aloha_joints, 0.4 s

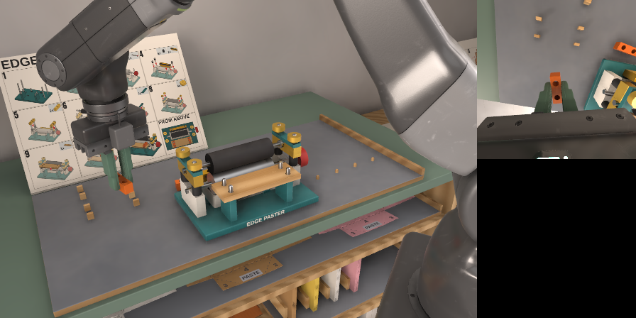R joints -10 47 75 0 57 27, 623 32 939, 1 0 -100, -29 -96 0, 15. Torso joints 486. Base. Camera 122 483 1319, 44 -76 -48, -87 -49 -4
[-0.172, 0.815, 1.318, -0.001, 1.001, 0.469, 0.13, 0.486, 0.000, 0.000, 0.000]

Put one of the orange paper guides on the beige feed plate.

[-0.102, 0.603, 1.511, -0.003, 1.028, 0.528, 0.00, 0.486, 0.000, 0.000, 0.000]
